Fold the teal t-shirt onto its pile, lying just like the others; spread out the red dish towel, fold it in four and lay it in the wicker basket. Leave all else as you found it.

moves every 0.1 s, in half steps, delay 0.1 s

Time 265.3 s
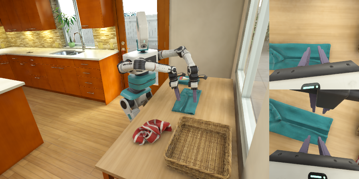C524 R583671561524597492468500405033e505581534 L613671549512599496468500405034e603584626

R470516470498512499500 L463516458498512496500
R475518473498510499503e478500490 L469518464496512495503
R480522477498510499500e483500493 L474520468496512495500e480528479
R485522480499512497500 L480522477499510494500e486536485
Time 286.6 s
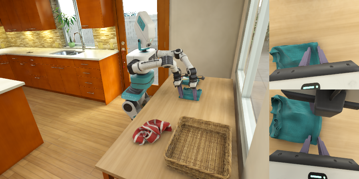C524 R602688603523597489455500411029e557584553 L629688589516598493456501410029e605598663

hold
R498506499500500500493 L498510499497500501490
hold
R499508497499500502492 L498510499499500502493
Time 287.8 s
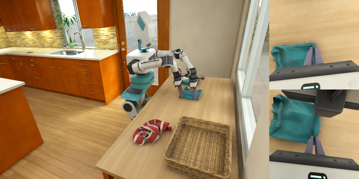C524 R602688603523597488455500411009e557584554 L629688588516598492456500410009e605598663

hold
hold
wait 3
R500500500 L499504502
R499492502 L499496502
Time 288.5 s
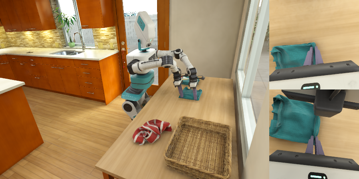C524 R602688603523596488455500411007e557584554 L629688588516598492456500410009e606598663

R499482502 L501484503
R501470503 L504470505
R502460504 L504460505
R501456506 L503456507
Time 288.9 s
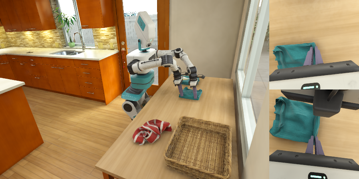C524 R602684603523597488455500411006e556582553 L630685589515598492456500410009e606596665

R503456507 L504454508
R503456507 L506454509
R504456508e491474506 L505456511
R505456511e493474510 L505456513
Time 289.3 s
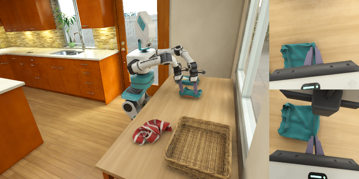C524 R602674604523597488455500411006e554577553 L630675591515598492456500410009e607590668

R506458516499498502500e496480509 L507456514
R506458516e498482511 L506456516
R508458517e498482511 L508456517
R509458518e498482513 L508458517
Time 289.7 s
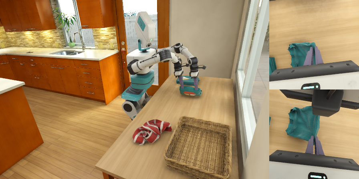C524 R604665607523597488456500410006e553572555 L632665594515598492456499410009e607585672

R509462518 L508464517
R508466517 L508468517
R505476513 L507474512
R504484508 L504484508
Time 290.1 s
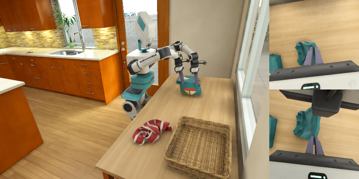C524 R605656611523597488456499410006e553569558 L633657598515598492456499410009e607580676

R502492504
L500498500
hold
hold
L500500500
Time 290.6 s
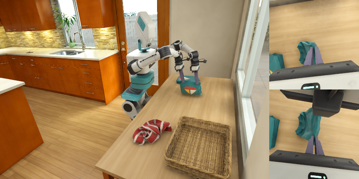C524 R606654612523597488456499410006e553568559 L634654599515599492456500410009e608579677

hold
R499494502 L500494500
R501484503 L500482500
R501468503 L500468500
R502456504 L500456500
R502450504 L502448501
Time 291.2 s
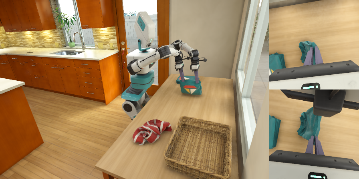C524 R606650613523597488456499410006e552567559 L634651599515598492455499410009e607578677

R502444501500502500500e486476503 L502442501
R502444501e485474504 L502444501503502499500
R501448503e488478504 L502446501
R502454501500500500500e489484502 L502454501
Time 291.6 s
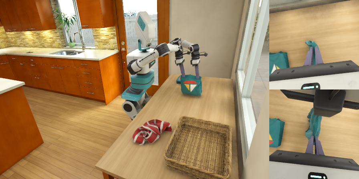C524 R607639613523597488455500411006e549562560 L634639599515599492455500411009e605573677

R502458501e489486502 L502458504
R502464501500498500500e492488502 L504464505498496499500
R501472498498492499500 L505470503498492499500
R504478493497488498500 L509476504497488498500
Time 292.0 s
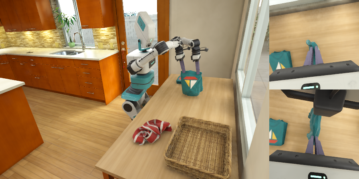C524 R607629614523597489456500410006e547559560 L634629600516598493456500410009e603569676

R507480490495482497500 L513482506497482498500
R508482488495478497500 L518484510495478497500
R509486487495478497500 L519484511495478497500
R510486485495478497500 L520484513495478497500
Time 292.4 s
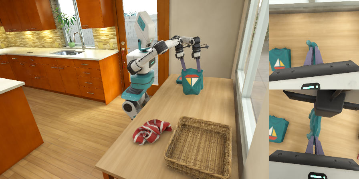C524 R608625612527596489468498405006e546558558 L637625601518598492468498405009e602567678

R510484485497478498500 L518484512495478497500
R509482487497478498500 L515484510495478497500
R512482486495478497500 L515482510495478497500
R512482486492478497500 L515480510495478497500
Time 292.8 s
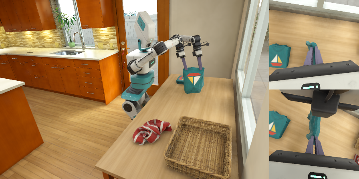C524 R610621609530595491484496401006e544559555 L641621604522597492483495401009e602565680

R512482486494478498500 L515482510495478497500
R512484486494480498500 L512486511494478498500
R512486486494480498500e493498493 L512486511494478498500
R512488489494478498500e493498493 L512488511494478498500
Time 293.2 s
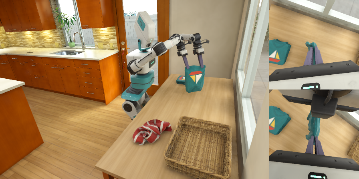C524 R613618605533594492500492400006e543559553 L644618606525596492500491400009e601563682

R513488487494478498500 L512488511494478498500
R513490487494478498500 L510492510496478499500
R515492486494478498500 L510494510496478499500
R515496486492478497500 L508494510494478498500
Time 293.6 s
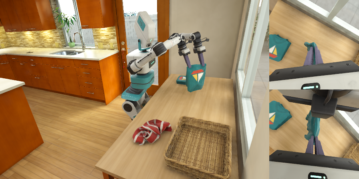C524 R616615603536593493516487402006e542560551 L646615608528596492516487402009e601562683

R513498487491478499500 L509496511491478499500
R515500488493478500500 L509498511493478500500
R518500488493480500500 L509500511493478500500
R516500487493480500500 L509502508493478500500
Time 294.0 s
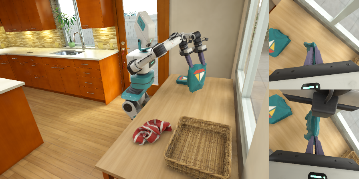C524 R619614600537593494532481407006e543562549 L648614610530595491532482407008e601561685

R515500488493478500500 L508500510493478500500
R518500488493478500500 L508500510493478500500
R518500488491480499500 L506500509493480500500e496492509
R518498491491480499500 L506500509493480500500
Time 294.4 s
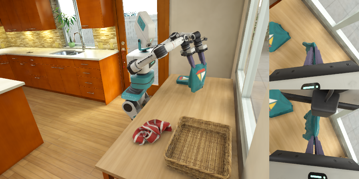C524 R623615597538592496547477415006e544564549 L650614612531595491547476415008e601561688

R518498491493478500500e503502502 L506498509493478500500
R517500490492480502500 L505500506493480500500
R517500490493482500500 L504500505493482500500
R514500493496486499500 L503500507494486501500
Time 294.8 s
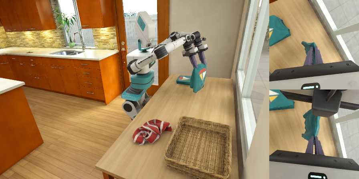C524 R627614595539592496559472424006e545565549 L651614614533594491559472424008e601559690

R509500494496490499500 L502500504496490502500
R504500498 L502500501497494501500
hold
R500500500500500500500
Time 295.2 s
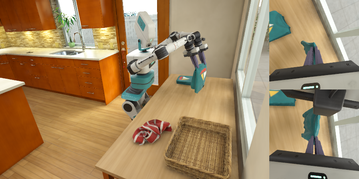C524 R629615594539592496565469430006e546566549 L652615615533594490565470430008e601559691

hold
hold
hold
hold
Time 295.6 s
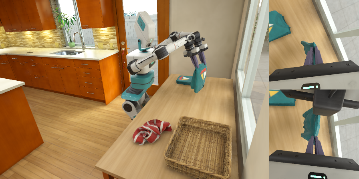C524 R629615594539592496565469430006e546566549 L652614615533594490565469431008e601559691

hold
hold
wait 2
R500496500 L499496502
R500484500e499484502 L499486502e500484500
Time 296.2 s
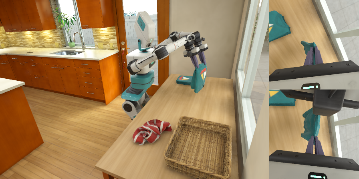C524 R629615594539592496565469430006e546566549 L652614615533594490565469430008e601559691

R500470500e500468500 L500470500e500468500
R500464500e500462500 L500462500e500462500
R500472500e500468500 L500470500e500468500
R500484500 L500486500e500484500
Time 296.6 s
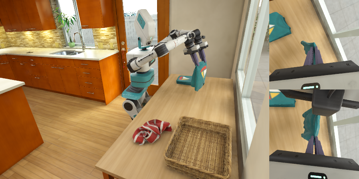C524 R629609594539592496565469430006e546560550 L652609615533594490565469430008e601554691

hold
hold
hold
hold
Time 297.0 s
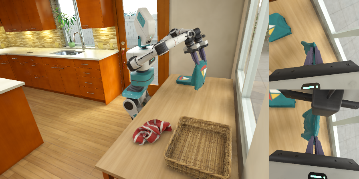C524 R629607594539592496565469430006e545558550 L652607615533594490565470430008e601552691

hold
B493500500
B479500499
B464500499
B452500499
